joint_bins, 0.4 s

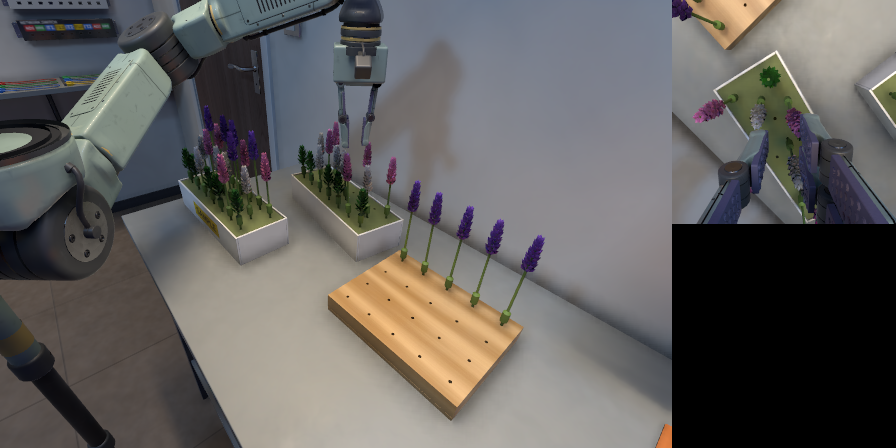R joints -53 111 69 95 67 108 78, 698 6 247, 0 0 -100, -80 61 0, 23. Torso joints 613. Base. Camera 297 -447 461, 52 64 -56, 79 -61 2

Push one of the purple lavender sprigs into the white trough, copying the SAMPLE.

145 143 135 118 117 124 68 50 128 128 128 128
